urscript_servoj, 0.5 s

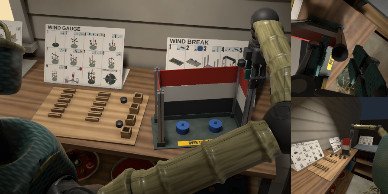R joints 135 52 51 84 115 91 -97, 784 -465 304, 1 0 -100, -87 -50 0, 47. Torso joints 514. Base. Camera -322 -611 1040, 70 38 -61, 45 -89 -3
servoj([2.3566, 0.9144, 0.8822, 1.4614, 2.0132, 1.5968, -1.7005])
rq_move(148)
set_torso([0.514])
set_base([0.000, 0.000, 0.0000])

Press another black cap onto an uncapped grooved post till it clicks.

servoj([2.3786, 0.8266, 0.9227, 1.4562, 2.0814, 1.6362, -1.6217])
rq_move(141)
